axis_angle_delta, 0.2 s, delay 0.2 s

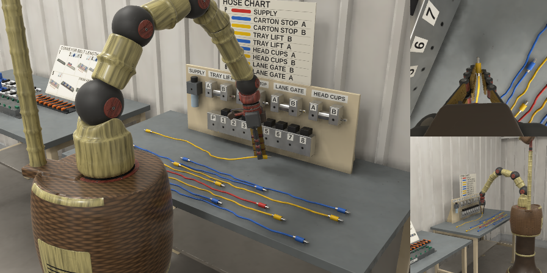R 626 -272 66, 4 -17 -98, -97 -26 1, 14. Base. Camera -929 -726 805, 85 37 -38, 39 -92 -2

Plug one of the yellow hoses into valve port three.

position: -0.1 5.4 0.7; rotation: 0.01 0.00 1.00 17.6; gripper: 0.0
base: 0.0 0.0 0.0
